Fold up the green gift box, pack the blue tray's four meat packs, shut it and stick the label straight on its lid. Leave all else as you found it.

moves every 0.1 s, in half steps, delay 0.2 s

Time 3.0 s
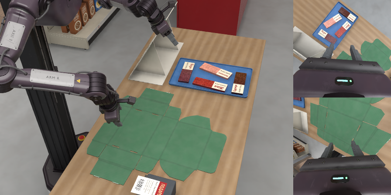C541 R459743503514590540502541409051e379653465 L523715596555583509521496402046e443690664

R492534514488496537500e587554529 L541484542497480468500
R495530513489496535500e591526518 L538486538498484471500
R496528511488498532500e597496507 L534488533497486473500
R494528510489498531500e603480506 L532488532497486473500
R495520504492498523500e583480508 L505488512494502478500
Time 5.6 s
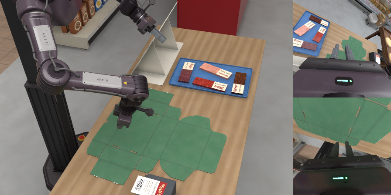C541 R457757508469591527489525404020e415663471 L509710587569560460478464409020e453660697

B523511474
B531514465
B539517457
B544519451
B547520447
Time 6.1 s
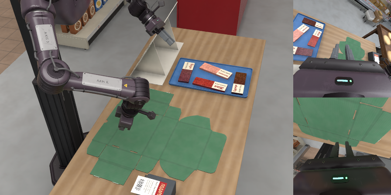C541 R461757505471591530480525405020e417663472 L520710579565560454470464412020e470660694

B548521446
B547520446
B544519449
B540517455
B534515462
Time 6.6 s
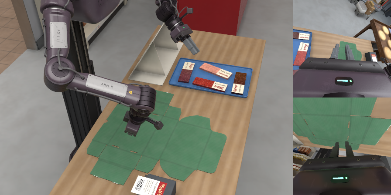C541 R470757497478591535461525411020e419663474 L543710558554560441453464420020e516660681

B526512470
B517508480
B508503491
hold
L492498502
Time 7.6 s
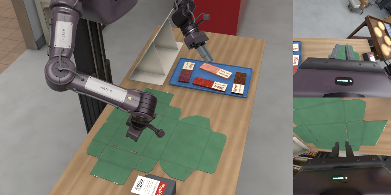C541 R474757492482591538451525416020e421663475 L553710544547560436443465426020e545660667

hold
hold
R464544498472496493500e468486496 L464540514512500511500
R430588494444490489500 L431580525522500522500
R414600497435490486500 L416590530527500525500
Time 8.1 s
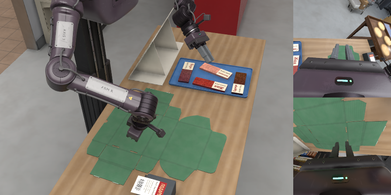C541 R474758491483592535452523415020e421663475 L553711544547561436444465425020e545660667

R421588496437490485500 L415590532527500525500
R448552498461494492500 L418592531527500525500e470554471
L420592530527500525500e464556466
R500500500497500498500 L423592530529500526500e455560465
R501500503 L420592530528500528500e449558464
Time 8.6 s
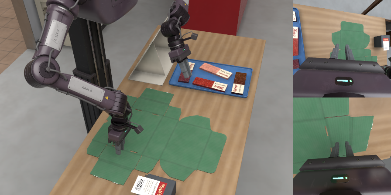C541 R456779490491599488459485410020e407662477 L530736552529584455451473417020e539671661

L417588533526500527500e446554465
L414586534527500525500e446550462
L415586532527502525500e448544459
L418586531527500525500e450538455
L419586532528500528500e451534453
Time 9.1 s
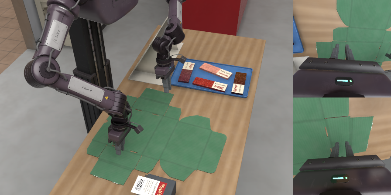C541 R456779490491599487459485410020e406661477 L508761560506598479457484411020e526686652

L423578530525500526500e455528454
L454546520515500513500
L483514509
hold
L501498503
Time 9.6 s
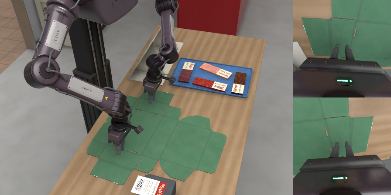C541 R456779490491599488459485410020e406662477 L491779566488599500459495409020e514694642

hold
hold
L502498501
L502498501
hold
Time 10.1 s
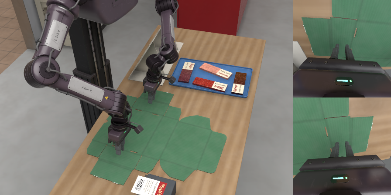C541 R456779490491599488459485410020e406661477 L491779566488599500459495409020e514694642

hold
R499524502 L499526502
R498548503 L499550502
R498542503 L501544503
R501524503 L502524501
R499510502 L501510503
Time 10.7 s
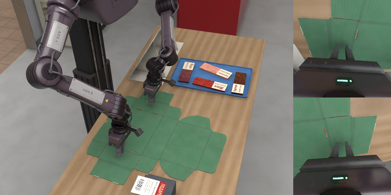C541 R456784490491599488459485410020e408665479 L491785566488599500459495409020e515694641

R501502503500502500500 L506504501499502502500
R514502508500508500500 L536504493499508502500
R529502514500514500500 L571504485500514500500
R536504514500518500500 L583504480500518500500e535486463
R533504510500520500500 L579504478500518500500
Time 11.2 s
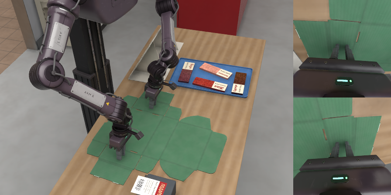C541 R457787490491599488457485411019e409667480 L494788565487599500456494410020e516694639

R529504510500518500500 L575504478498518499500
R526504508500518500500 L570504478498518499500
R526504510498518499500 L568504477498518499500
R528502511498520499500 L568504477498518499500
R531502511501520498500 L568504477498518499500
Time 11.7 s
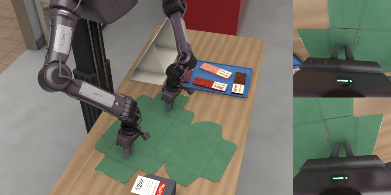C541 R464787493488599490443485419019e414672482 L513788559487599502442494419020e524690629

R531504511500518500500 L567504476500518500500
R531504511498518499500 L567504476500518500500
R530502512498518499500 L565504475498518499500
R531504515500518500500 L563504474498518499500
R529504514500518500500 L561504475500516500500
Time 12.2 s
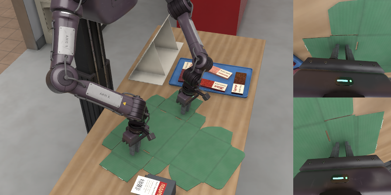C541 R471787495487599492430485430019e419676485 L531788552488599504429494430020e529684616

R520504509500512500500 L537504484500510500500
R507502504 L513502498
R499496502 L497496505
R499486502498500499540 L488486509498504499540
R527464501495498493540 L470462513497520498540
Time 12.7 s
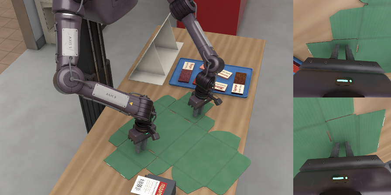C541 R477787497486599494422485439019e422679488 L543788547489599506421495439020e530679603

R564448502489498487540 L453446514495538497540e524502551
R603462501486498480540 L440462516496554495540e519498536
R630488503483498477540 L434486515496564495540
R638498501483498477540e577512519 L435498513494568494540
R632498499483496477540 L434500511494568494540
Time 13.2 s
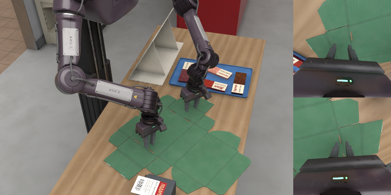C541 R490779497496599487421489439028e425679487 L534779550493600505408495462044e534680615

R581498500488496484540 L433500512494568494540
R526498503494500494540 L431498511494568494500
R499498502498500499540 L430498513494566494500
R496498502501500498538 L431498511494566494500
R497500501 L432498510494568494500
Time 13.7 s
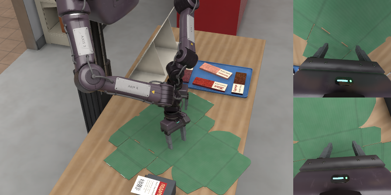C541 R516779497511596476421493439072e439681491 L516779552501600501403500526097e535681619

R500500500500500500500 L438498508494562494500
L461500508497538498500
hold
L499498502
L499498502500500500500
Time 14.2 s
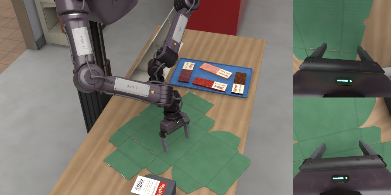C541 R516779497511596476421494439110e439681491 L500779555505600495432507573100e536680618

hold
hold
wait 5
R492520514500486500500
R488540525500472500500
R490534517500480500500
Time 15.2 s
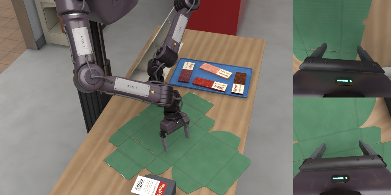C541 R516779497511596476421494439110e439681491 L499779555505600495432507573100e536680617

R496518507
R498512503
R497508505
R494510506 L499500502
R492512509
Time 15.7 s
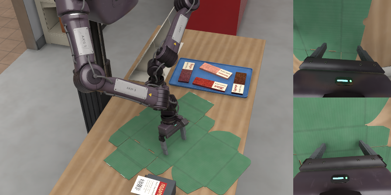C541 R514787500514596478430494429109e439681491 L499779555505600495432507573100e536680617

hold
R492512509498498503500
hold
hold
L466528503500486500500e477516487
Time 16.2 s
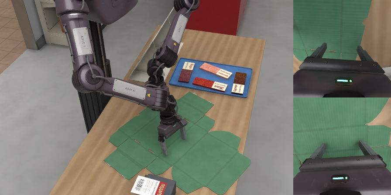C541 R514787500516596478429496429109e438681491 L499779555505600495432507573100e535680617

L438554504500476500500
L451544504501482498500
L486520501502494497500
L506506497
L511502493
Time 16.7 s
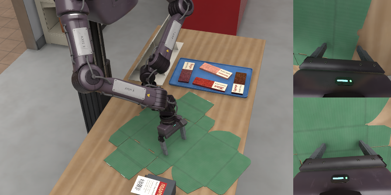C541 R514787500517596479429497429109e438681491 L490787555506600496424507565100e528684614

L513500489
R491512508 L515496490
R490512510 L514482492496498500500
R490512506 L507472495
R490510506 L498484503
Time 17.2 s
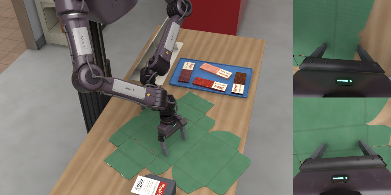C541 R514787501517596479429497429110e438681491 L492788554506600498425506565101e527684613

R487510506 L489502512
R486512508 L487516515
L496518507501500498500
L507512495
L512502486
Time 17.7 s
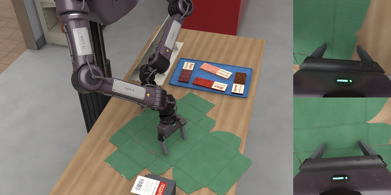C541 R514787501517596479429497429109e437681491 L491786555506600496424507565100e528684615

L514494487497500501500
L509490492495500501500
L509486492487502502500
L508484491480504502500
L508484491474508497500
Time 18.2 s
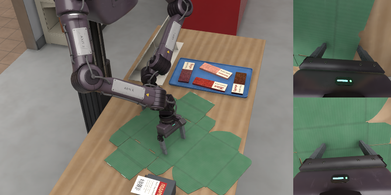C541 R514787501517596478429497430110e437681491 L492787554505600496425506565101e528684614

L506482490467512493500
L506480490462512494500e548464525
L507480492459512499500
L507482492461512503500
R486512508 L508486493466512503500e520482525
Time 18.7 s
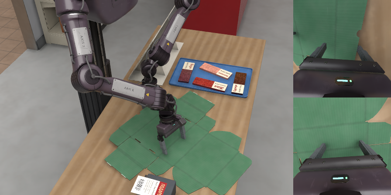C541 R514787501517596478429497430110e437681491 L491783553503596472431523569102e538679622

L508490493477506500500
L508494493490502497500
L509496492
hold
R483512509
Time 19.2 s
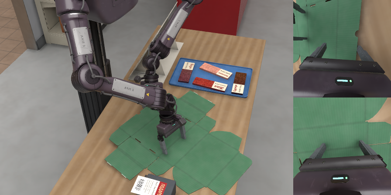C541 R514787501517596478428497430109e437681491 L491781553497587451436536568101e543674627

R471510523 L509496492e499502506
R456508537 L510494490e498504512
R446508545 L509492492e498504512
R444510549 L507492492e499504511
R445512547e489504503 L509488492
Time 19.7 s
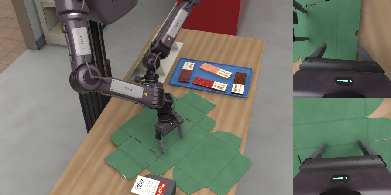C541 R511787504517596477428497431110e435681491 L492780552497587451436536568101e543675628

R451512541 L511482488
R463514532 L516474484
R469514526 L521468480497498501500
R476514518 L527468474503494506500
R479514513 L533472470510492510500
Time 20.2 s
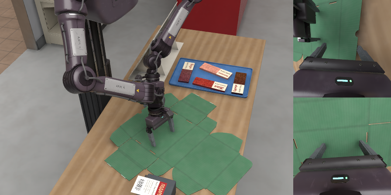C541 R502787513517596478428496431109e431681490 L493777551497587451437537568101e544674630

L527482476506492506500
L515494486500496500500
hold
hold
R485512505 L505510496497500498460
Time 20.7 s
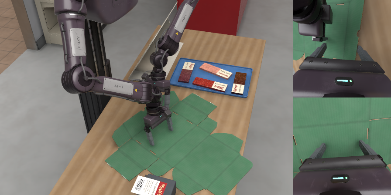C541 R501787514517596478428497431110e430681490 L498772547493590456432528568101e546672630

R486512504 L504524498498502499460
L505530499499502497460
L503528499
L501518503497498498460
L505506499495496497460
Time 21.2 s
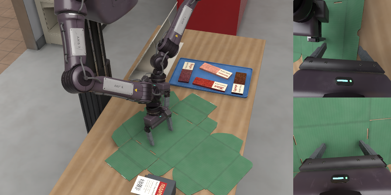C541 R501787514517596478428497430109e430681490 L497776548492590457434528569094e544673629

L500500500498498496460
R488512505 L496494502499500497460
L496494502498500499460
L501494498498500499460
L502498497498500499467
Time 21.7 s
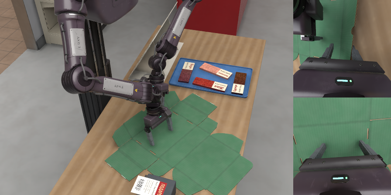C541 R501787514517596479429497430110e430681490 L496778550493590456434529569048e543674630

L505498496
hold
R490512501 L500502500504500505500
R500506491496500507500 L507500492518500517500e506492478
R509502480496502507500 L513496485531500531500e506490457
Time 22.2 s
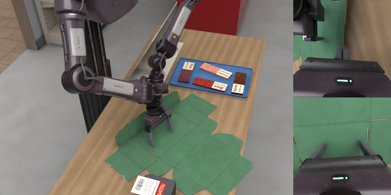C541 R501787514517596479429497430109e430681490 L496777549494589455434530569003e544674630

R512504479 L517498482538500538500e499492442
R505508487 L516502484542500540500e487494426
R497510494 L511504488542500540500e474496412
R492512498 L510506490539500536511
R491512500 L505504496525500521500
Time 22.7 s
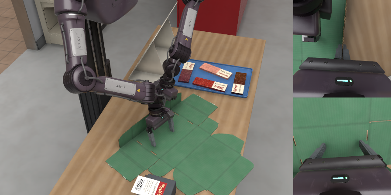C541 R502787513515597479429496430109e431682490 L500777545469593480431492572003e544672618

hold
hold
hold
hold
L503496499500500500516
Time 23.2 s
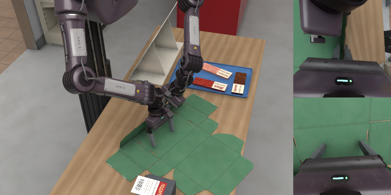C541 R502787513516596479429497430110e430681490 L501777544453588497434467568014e539672606

L508478493497500498500
L514462487492500493500
L529478482483506490500
L542504475471510486500
L542522475467502486500
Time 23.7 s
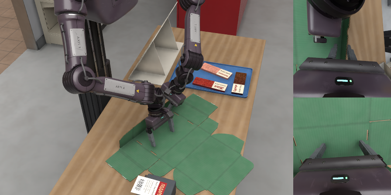C541 R502787513516596479428497430110e430681490 L502773542455589495434471569030e541670608

L535530479467492490500
L526530483467486490500
L520526489468484487500
L517524491478488490500
L517528491
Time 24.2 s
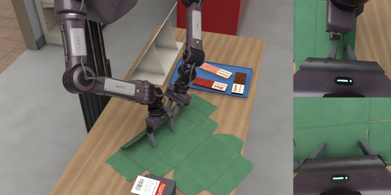C541 R502787513516596479428497430110e430681490 L511777536464588469431498572031e543672618

L515532490
L514532492
L513532494
hold
hold
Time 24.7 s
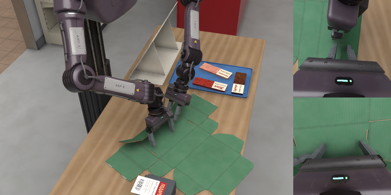C541 R502787513516596478428496431110e431681491 L512779535467585460428505569032e542674622

hold
hold
hold
hold
hold
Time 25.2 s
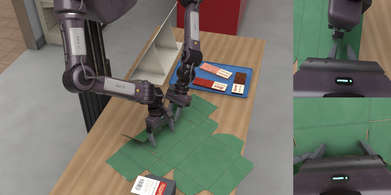C541 R502787513516596479428497431110e431681491 L512781534468586460428505569031e542675621

hold
hold
hold
hold
hold
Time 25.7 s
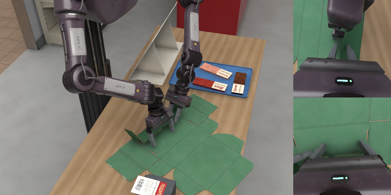C541 R502787513516596479428497430110e431681490 L513782534469586459428506569031e541675621

hold
L498492508501500494500
L491474516506500490500
L480460528513498485500e523480513
R494508499 L466454538517498482500e521478507
